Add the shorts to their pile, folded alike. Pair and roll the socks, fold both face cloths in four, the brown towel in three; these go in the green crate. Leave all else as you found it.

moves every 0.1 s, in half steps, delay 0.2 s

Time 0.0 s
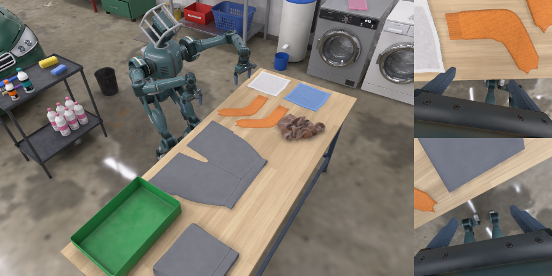C544 R463801639499600500422500437110e389755633 L547795703500600500422500437110e533750775

hold
E490499
E465495
E432490
E402486
E385484
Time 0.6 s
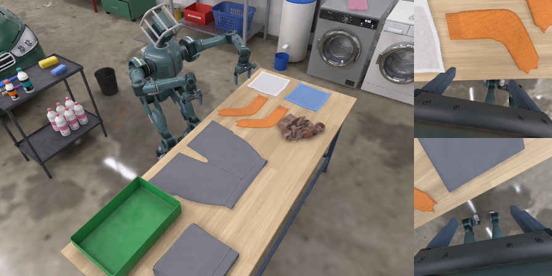C544 R463801639499600500422500437110e389755633 L547795703500600500422500437110e533750775

E387484
E406487
E439491
hold
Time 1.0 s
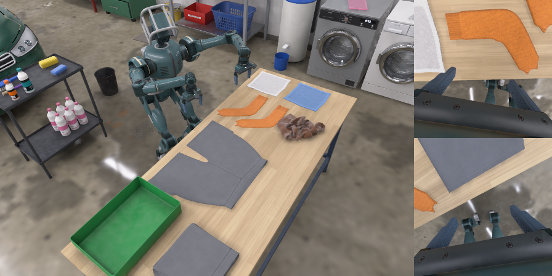C544 R463801639499600500422500437110e389755633 L547795703500600500422500437110e533750775

hold
hold
hold
hold
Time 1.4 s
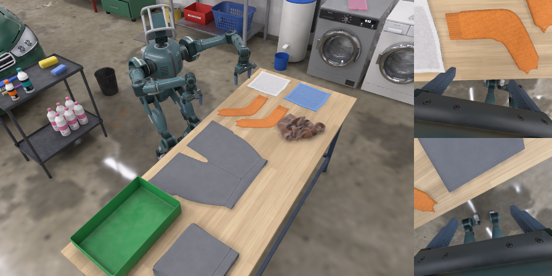C544 R463801639499600500422500437110e389755633 L547795703500600500422500437110e533750775

hold
E501502
E513517
E534545
E559578
E576601
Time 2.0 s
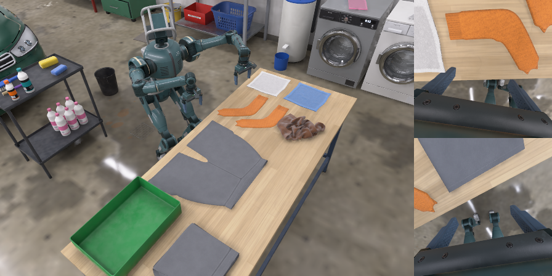C544 R463801639499600500422500437110e389755633 L547795703500600500422500437110e533750775

E581607
E569592
E545560
hold
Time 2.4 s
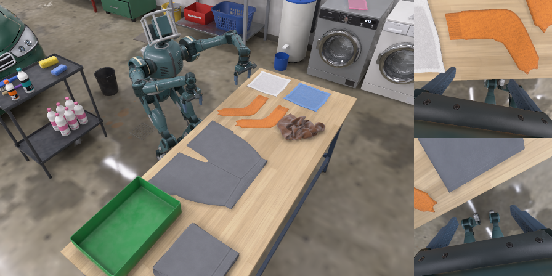C544 R463801639499600500422500437110e389755633 L547795703500600500422500437110e533750775

hold
hold
hold
hold
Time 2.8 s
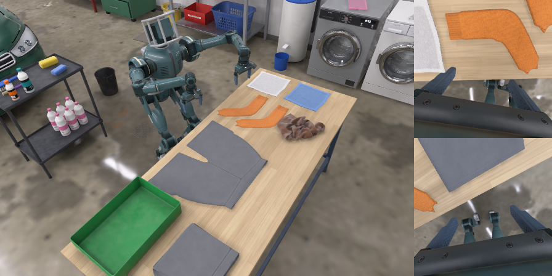C544 R463801639499600500422500437110e389755633 L547795703500600500422500437110e533750775

hold
E500499
E494484
E482455
E469424
E462405
E463407
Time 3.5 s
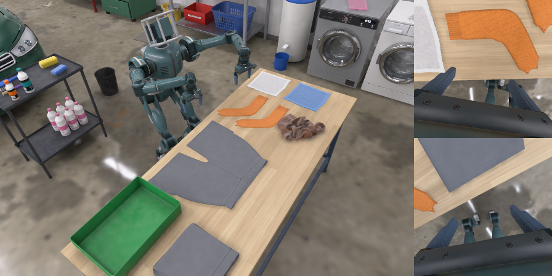C544 R463801639499600500422500437110e389755633 L547795703500600500422500437110e533750775

E472431
hold
hold
hold
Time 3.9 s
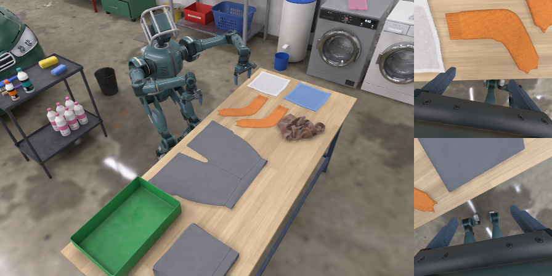C544 R463801639499600500422500437110e389755633 L547795703500600500422500437110e533750775

hold
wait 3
B501499500
B502497500
B504495500
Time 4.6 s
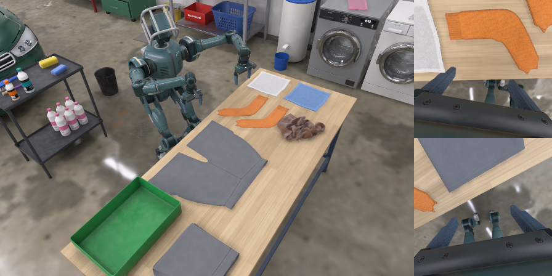C544 R463801639499600500422500437110e389755633 L547795703500600500422500437110e533750775

B507492500
B510488500
B511485500
B513483500
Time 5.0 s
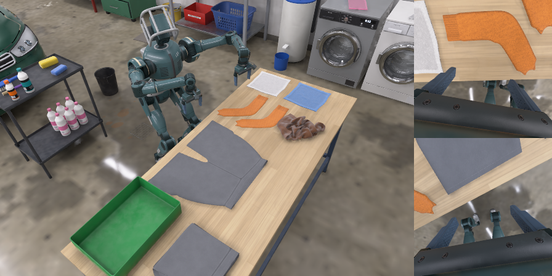C544 R462801636499600500422500437110e388755630 L546795699500600500422500437110e532750773

B515481500
B518479500
B520476500
B521474500
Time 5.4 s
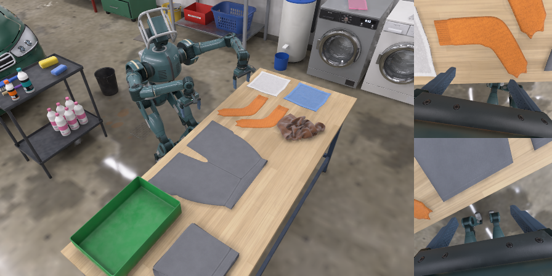C544 R460801626499600500422500437110e386755621 L544795690500600500422500437110e530750764

B523471501
B524470501
B526468500
B527466500
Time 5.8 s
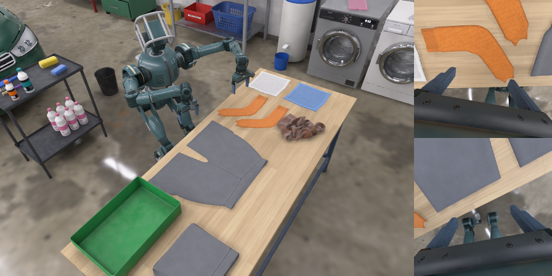C544 R457801612499600500422500437110e383755607 L541795675500600500423500437110e527750750

B528464500
B529464500
B530463500
B531462501
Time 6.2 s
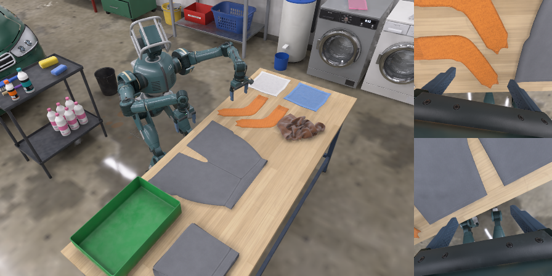C544 R453801593499600500422500437110e379755589 L537795656500600500423500437110e523750732

B531461501
B531460500
B532460500
B533460500
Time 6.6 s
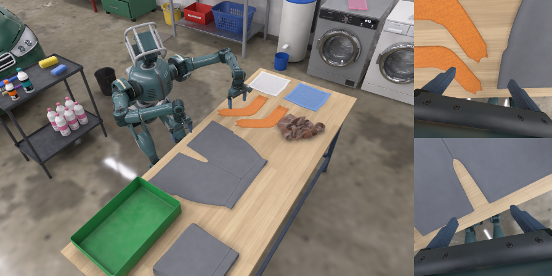C544 R449801572499600500422500437110e375755568 L532795636500600500423500437110e518750711

B532460500
B531461500
B531461501
B531462501
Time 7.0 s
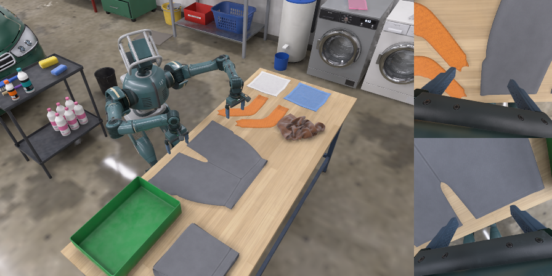C544 R444801550499600500422500437110e370755546 L528795614500600500423500437110e514750689

B530463500
B529464500
B528465500
B526467500
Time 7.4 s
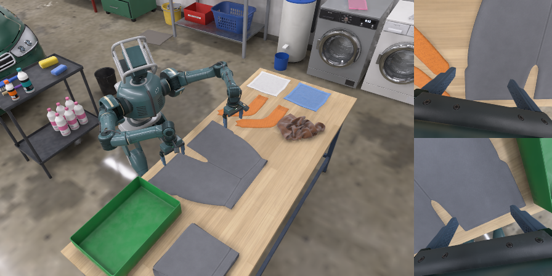C544 R439801527499600500422500437110e365755520 L523795591500600500423500437110e508750664

B525468500
B524470500
B522473500
B520475500
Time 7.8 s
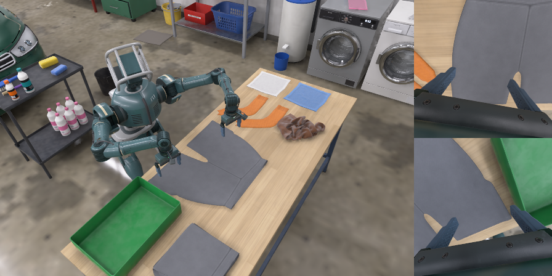C544 R435801512499600500422500437110e362755507 L519795576500600500423500436110e505750650

B519476501
B517479501
B515482500
B512484500
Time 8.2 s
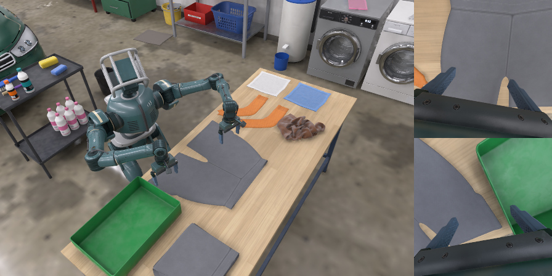C544 R433801498499600500422500437110e359755493 L516795562500600500423500436110e502750636

B510486500
B508490500
B507493500
B504495500
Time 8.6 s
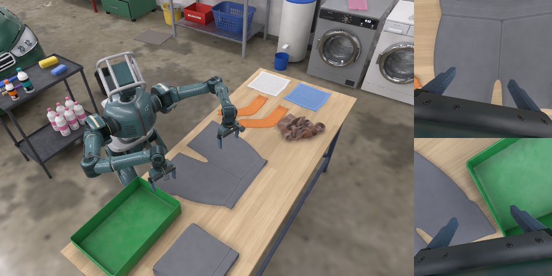C544 R431801490499600500422500437110e357755484 L514795554500600500423500436110e500750628

hold
hold
hold
hold
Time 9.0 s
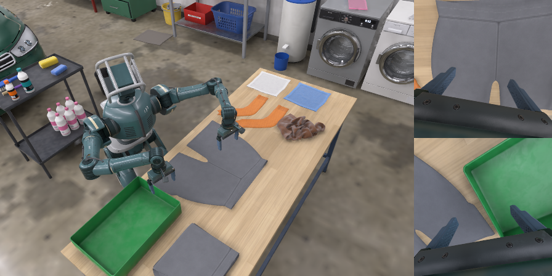C544 R430801488499600500422500437110e356755481 L514795552500600500423500436110e499750625

hold
R505496482496500495500
R513492462490500493500
R519488447488500489500
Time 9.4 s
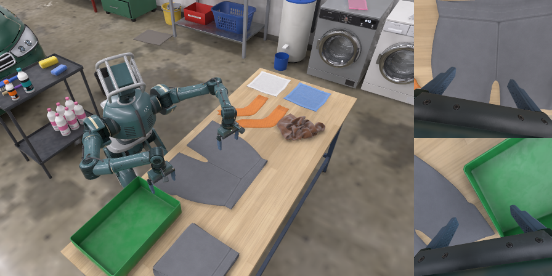C544 R430801488500600500423500437110e356755481 L514795552500600500423500436110e499750625

R522488441486500488500
R522486432482500486500
R524484424481500485500
R526484421482500484500
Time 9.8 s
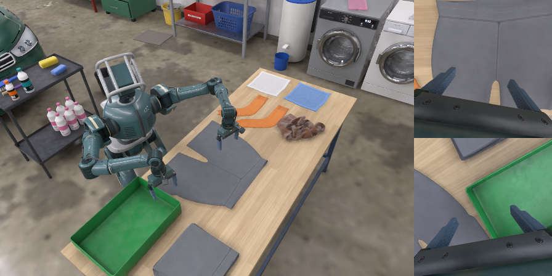C544 R435799476508599490422500437110e355754481 L514795552500600500423500436110e499750625

R527484417480500483500
R528484416480500483500
R528482416479500484500
R528482420479500484500
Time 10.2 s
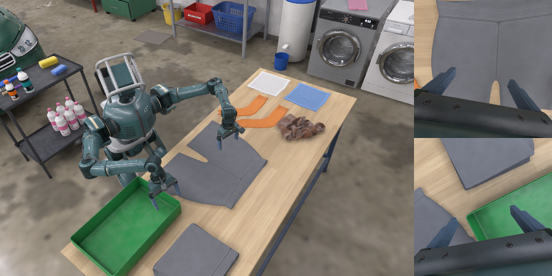C544 R440795458520595476423500437110e355754481 L514795552500600500423500436110e499750625

R525484425480500483500
R524486429482502484500
R520486436484502487500
R519488447485500490500
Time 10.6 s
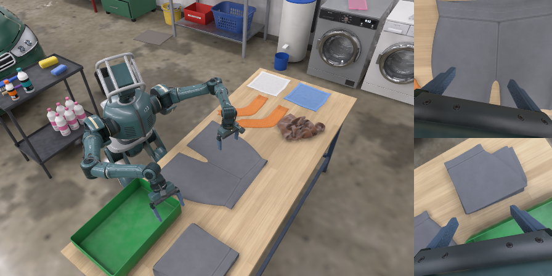C544 R446792441531588463423500437110e357755482 L514795552500600500423500436110e499750625

R516490456489500492500
R508496475494500495500
R502498492
hold
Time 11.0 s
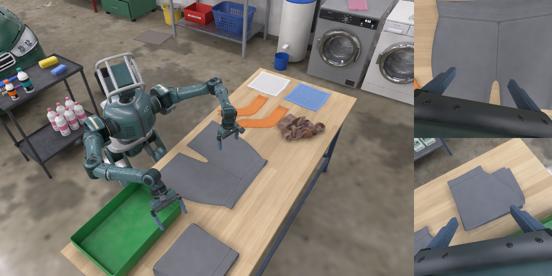C544 R450789430536582455422500437110e360756482 L514795552500600500423500436110e499750625

R500500500
R500500504
R493502521504498502500 L501502494498498499500
R487504538504498505495 L501504485497496496494
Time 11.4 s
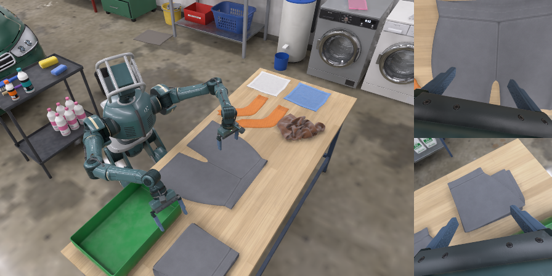C544 R450789430537581455422500437110e360756482 L514795552500600500423500436110e499750625

R482504552506496505500 L501504480497494496500
R482506561509496509491 L502506479497494496491
R479506566511496510500 L503506477497494496500
R480506573511494510496 L502506474496492495496
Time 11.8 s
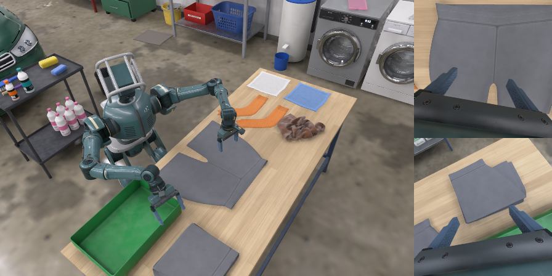C544 R447790439535584458424500435101e356755481 L514796549502600499425501434100e499750623

R478508577511494510500 L503506472496490495500
R479510584512494511495 L504506471497492494495
R481510589512494511500e488488501 L503508468497492494500
R480510594514494512495 L504510466495490493495
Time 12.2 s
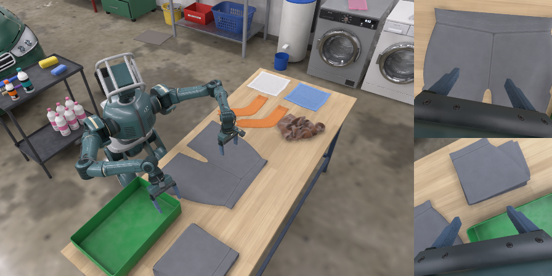C544 R442792455530589466427499432093e352754480 L515797543506600496429502429092e499751619

R480510598513492514500 L504510466494490495500
R481512601515492515495 L503508463494490495494
R482514603515492515500 L504508462495488493500
R484514604515492515494 L503510463495488493494
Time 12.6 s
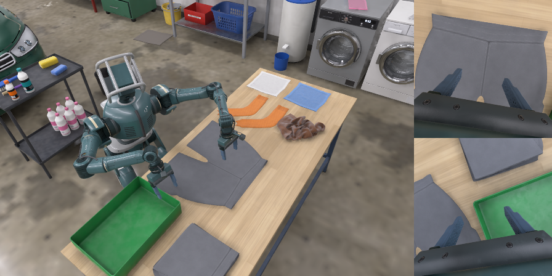C544 R438794475523594476430499428083e351752480 L516799536511599494434502424082e498751614

R486514605511490513500 L503510463495490493500
R487514606509488509494 L504510462495490493495e492498473
R488514604507486508500 L504508462495488493500e489492469
R491516604507486508495 L503508463495488493495e490498472
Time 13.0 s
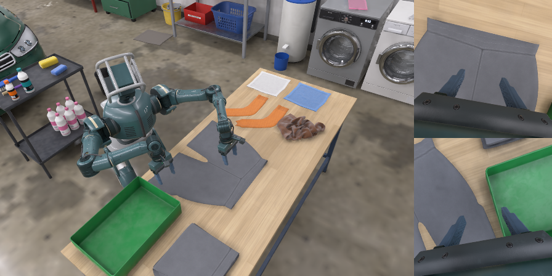C544 R435796498515598486435499424072e354751482 L517801528517598491441503419070e497751608

R495516605505486507500 L503508463493490492500
R496516602504486509494 L505510464495490493495
R497516600504486509500 L505508464495490493500
R499516597505486507496e553494528 L504510466494490495495
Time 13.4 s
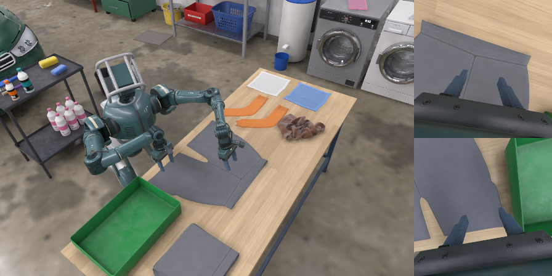C544 R433800521511599491443499418060e362751484 L518803520523597489448502415060e495751601

R500516590506486505500 L502508470496490495500
R501516589505488507496 L502508470497492494496
R505514581503490506500 L504508471497492494500
R505514577504490505496 L505508473496492495497
